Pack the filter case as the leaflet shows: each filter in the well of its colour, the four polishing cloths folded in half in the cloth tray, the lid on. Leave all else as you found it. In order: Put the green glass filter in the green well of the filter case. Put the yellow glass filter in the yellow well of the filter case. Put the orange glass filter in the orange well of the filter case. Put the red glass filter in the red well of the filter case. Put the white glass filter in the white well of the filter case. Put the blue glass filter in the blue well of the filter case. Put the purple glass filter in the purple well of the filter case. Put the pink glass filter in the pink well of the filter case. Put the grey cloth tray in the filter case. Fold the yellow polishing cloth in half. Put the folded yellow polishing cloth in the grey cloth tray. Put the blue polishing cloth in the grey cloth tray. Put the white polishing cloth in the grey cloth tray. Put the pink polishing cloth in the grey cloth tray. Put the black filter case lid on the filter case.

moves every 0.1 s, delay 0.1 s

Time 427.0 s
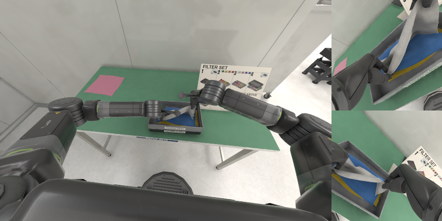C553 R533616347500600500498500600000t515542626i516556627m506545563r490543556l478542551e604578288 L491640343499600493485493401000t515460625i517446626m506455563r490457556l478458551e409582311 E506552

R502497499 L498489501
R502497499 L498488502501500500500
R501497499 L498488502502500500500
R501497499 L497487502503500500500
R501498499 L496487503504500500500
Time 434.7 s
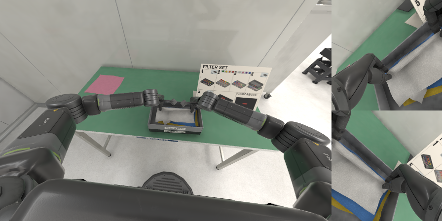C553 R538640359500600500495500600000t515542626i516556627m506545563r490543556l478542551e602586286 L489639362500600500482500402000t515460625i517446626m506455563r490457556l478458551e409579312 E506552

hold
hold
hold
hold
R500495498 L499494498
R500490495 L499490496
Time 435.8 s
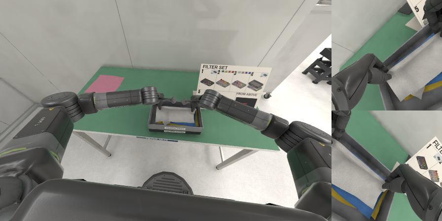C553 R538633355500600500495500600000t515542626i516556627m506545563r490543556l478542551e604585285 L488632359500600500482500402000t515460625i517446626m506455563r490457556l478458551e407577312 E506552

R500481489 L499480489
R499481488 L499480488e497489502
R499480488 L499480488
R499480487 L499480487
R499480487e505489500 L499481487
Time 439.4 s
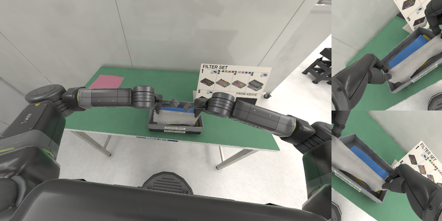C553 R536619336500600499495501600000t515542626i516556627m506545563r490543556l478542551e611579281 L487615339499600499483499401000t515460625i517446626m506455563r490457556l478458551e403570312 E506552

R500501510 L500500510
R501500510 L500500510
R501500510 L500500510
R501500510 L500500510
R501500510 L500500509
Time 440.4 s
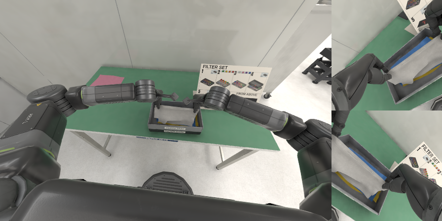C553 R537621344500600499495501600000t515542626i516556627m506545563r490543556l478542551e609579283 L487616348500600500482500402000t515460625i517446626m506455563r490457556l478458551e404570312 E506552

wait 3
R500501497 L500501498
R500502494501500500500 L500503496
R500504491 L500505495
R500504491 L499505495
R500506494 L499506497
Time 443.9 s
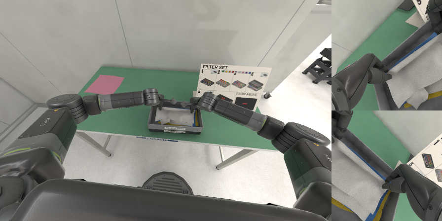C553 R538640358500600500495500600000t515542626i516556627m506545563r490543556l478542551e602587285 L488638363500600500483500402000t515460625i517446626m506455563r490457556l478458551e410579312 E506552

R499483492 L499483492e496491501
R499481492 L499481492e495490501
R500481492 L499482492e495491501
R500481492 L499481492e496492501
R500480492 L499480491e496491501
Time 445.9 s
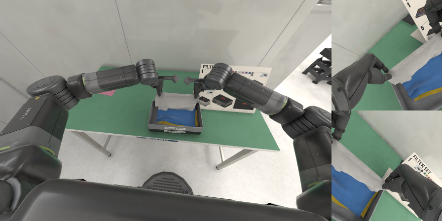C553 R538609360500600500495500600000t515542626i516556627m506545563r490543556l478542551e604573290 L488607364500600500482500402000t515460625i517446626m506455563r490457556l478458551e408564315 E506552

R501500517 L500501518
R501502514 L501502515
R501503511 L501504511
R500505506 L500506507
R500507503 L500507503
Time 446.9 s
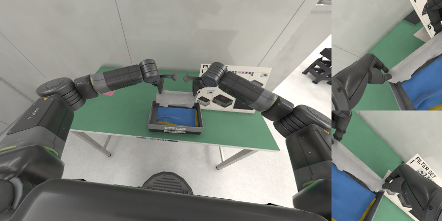C553 R538613368500600500495500600000t515542626i516556627m506545563r490543556l478542551e600574293 L489612373500600500482500402000t515460625i517446626m506455563r490457556l478458551e411566316 E506552

hold
hold
hold
hold
hold
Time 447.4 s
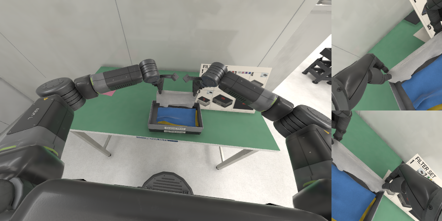C553 R538613368500600500495500600000t515542626i516556627m506545563r490543556l478542551e600574293 L489612373500600500482500402000t515460625i517446626m506455563r490457556l478458551e411566316 E506552

hold
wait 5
R500499499
hold
L500500498
R500502497 L500502497
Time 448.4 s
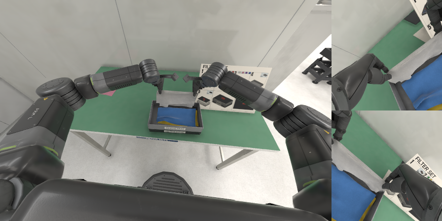C553 R538613368500600500495500600000t515542626i516556627m506545563r490543556l478542551e600574293 L489612373500600500482500402000t515460625i517446626m506455563r490457556l478458551e411566316 E506552

R500505495 L500505495
R500508493 L499507493
R500508492 L499508491
R500508491 L499507491500500499500
R499507490 L499506490
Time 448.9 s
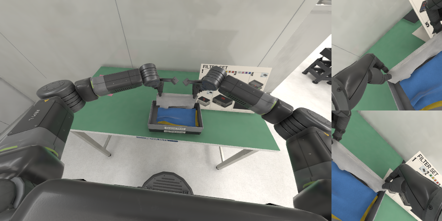C553 R538616366500600500495500600000t515542626i516556627m506545563r490543556l478542551e601576291 L489616370500600500482500402000t515460625i517446626m506455563r490457556l478458551e410568316 E506552

R499506489500500499500 L499505489
R499504488 L499504488
R500504488e505500496 L499503488e497499499
R500504488e505500496 L499503488
R500503489e504501496 L499502489
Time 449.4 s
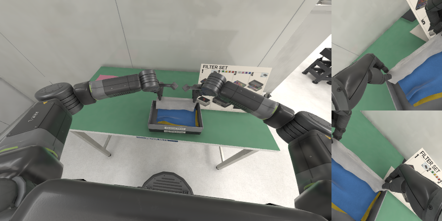C553 R538619361501600500495500600000t515542626i516556627m506545563r490543556l478542551e603577289 L488618365501600500482500402000t515460625i517446626m506455563r490457556l478458551e408570314 E506552

R499502490e503503496 L499502490
Re502501498 L499501494
R500501497
hold
R500499499
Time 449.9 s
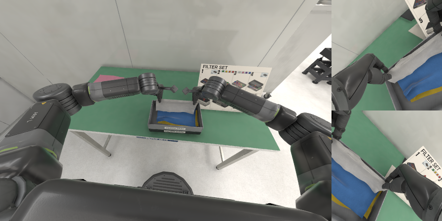C553 R538620358501600500495500600000t515542626i516556627m506545563r490543556l478542551e604578288 L488619362501600500482500402000t515460625i517446626m506455563r490457556l478458551e407570314 E506552

hold
hold
hold
hold
hold
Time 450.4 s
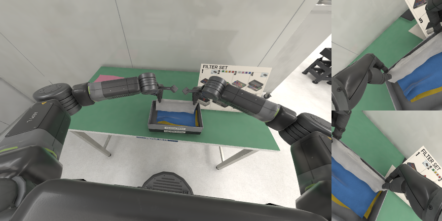C553 R538620358501600500495500600000t515542626i516556627m506545563r490543556l478542551e604578288 L488619362501600500482500402000t515460625i517446626m506455563r490457556l478458551e407570314 E506552

hold
hold
hold
hold
hold
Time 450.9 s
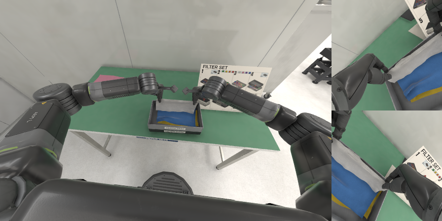C553 R538620358501600500495500600000t515542626i516556627m506545563r490543556l478542551e604578288 L488619362501600500482500402000t515460625i517446626m506455563r490457556l478458551e407570314 E506552

hold
hold
hold
R500501502 L500500501
R500502505 L500501504500500501500
R500503506500500501500 L501501506
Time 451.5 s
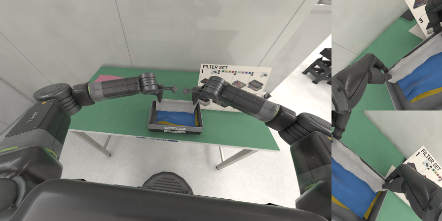C553 R538621359501600500495500600000t515542626i516556627m506545563r490543556l478542551e604578288 L488619362501600500482500402000t515460625i517446626m506455563r490457556l478458551e407570314 E506552

R500503506 L501501506
R500504502 L500502501
R499504497 L499503495
R499504491 L499504491
R499504489 L499504489
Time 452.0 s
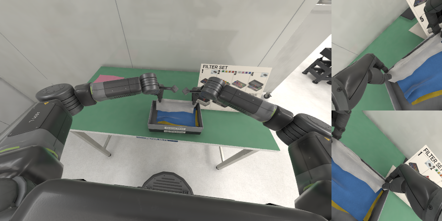C553 R538623360500600500495500600000t515542626i516556627m506545563r490543556l478542551e603579288 L488621364500600500482500402000t515460625i517446626m506455563r490457556l478458551e408570314 E506552

R499504488 L499504488499500500500
R499505488 L499504488
R499505487 L499505487
R499506486 L498507485
R499506485 L498507484
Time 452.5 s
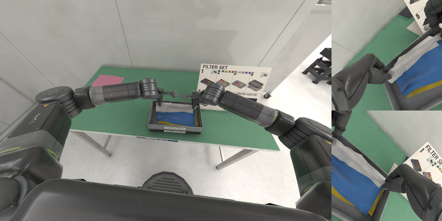C553 R538626354500600500495500600000t515542626i516556627m506545563r490543556l478542551e605581286 L488624358500600499482499402000t515460625i517446626m506455563r490457556l478458551e407572313 E506552

R499507485 L499507485
R499507486 L499507485
R499508486 L499508485
R499509486 L498509485
R499509486 L499509486e497503498
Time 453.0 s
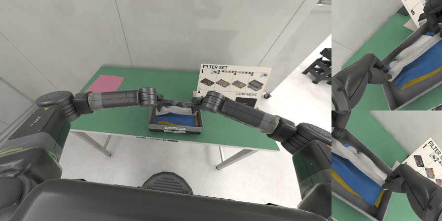C553 R537630348500600500495500600000t515542626i516556627m506545563r490543556l478542551e607584283 L488628351500600499482499402000t515460625i517446626m506455563r490457556l478458551e405575311 E506552

R499510486e504502494 L499509486
R499510487 L499509487
R500509490 L499509489
R499509492 L499509491
R499509493 L499507493
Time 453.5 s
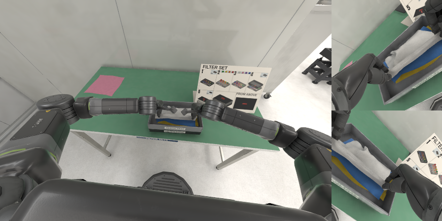C553 R537636342500600500495500600000t515542626i516556627m506545563r490543556l478542551e608586280 L487633345500600499482499402000t515460625i517446626m506455563r490457556l478458551e404578310 E506552

R499508495 L499506495
R500507496 L499506496
R500506497 L500506496
R500504497
hold
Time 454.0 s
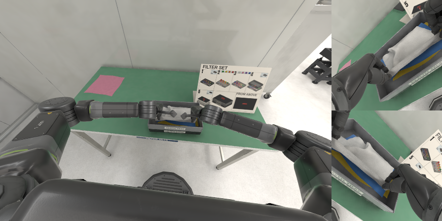C553 R537640340500600500495500600000t515542626i516556627m506545563r490543556l478542551e608588278 L487637343500600499482499402000t515460625i517446626m506455563r490457556l478458551e404580309 E506552

hold
hold
R500494500 L499495500
R500489501 L499491502
R500484503 L500487503501500500500
R500482503 L500485504
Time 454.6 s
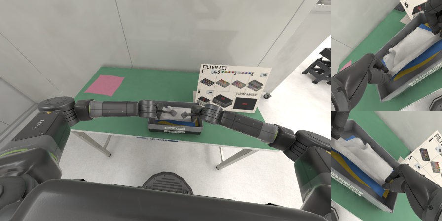C553 R537638341500600500495500600000t515542626i516556627m506545563r490543556l478542551e608587279 L487635344500600499482499402000t515460625i517446626m506455563r490457556l478458551e404580309 E506552

R500480503 L500483503
R501479503 L499482504
R501479504 L500481504
R501479504 L500480505
R501478505e501488507 L500479505
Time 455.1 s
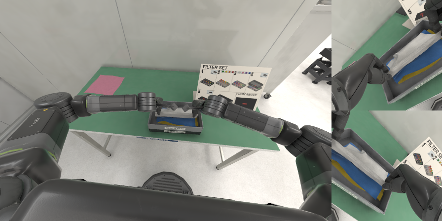C553 R537628343500600500495500600000t515542626i516556627m506545563r490543556l478542551e609584281 L487627346500600500482500402000t515460625i517446626m506455563r490457556l478458551e404576310 E506552

R501478505 L499478505e499486504
R501478505 L499478505
R501478505 L499478505
R501479503 L499479503
R501479501 L499480501
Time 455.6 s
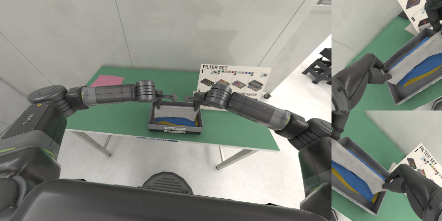C553 R537618346500600500495500600000t515542626i516556627m506545563r490543556l478542551e609578284 L487617349500600500482500402000t515460625i517446626m506455563r490457556l478458551e404570312 E506552

R501481498 L498482499
R501483496 L497484497
R502486494 L497486494
R502486494 L497487493
R502488494 L497489494
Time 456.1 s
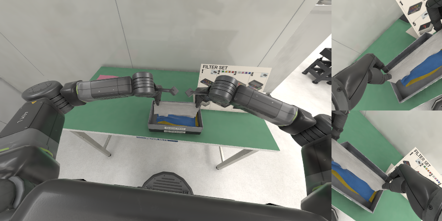C553 R538610345500600500495500600000t515542626i516556627m506545563r490543556l478542551e609575285 L487609348500600500482500402000t515460625i517446626m506455563r490457556l478458551e403567313 E506552

R502490494 L497491495
R502494496 L498494496
L498497498
R502499499
hold
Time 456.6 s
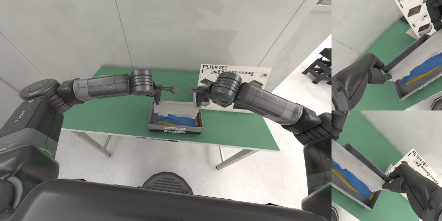C553 R538606343499600500495500600000t515542626i516556627m506545563r490543556l478542551e610573285 L486606346500600500482500402000t515460625i517446626m506455563r490457556l478458551e403565313 E506552

hold
hold
hold
hold
hold
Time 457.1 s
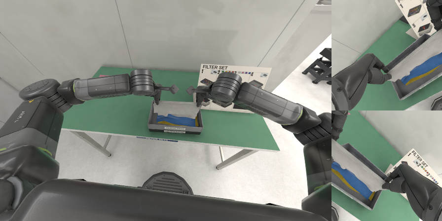C553 R538606343499600500495500600000t515542626i516556627m506545563r490543556l478542551e610573285 L486606346500600500482500402000t515460625i517446626m506455563r490457556l478458551e403565313 E506552

hold
hold
hold
hold
hold
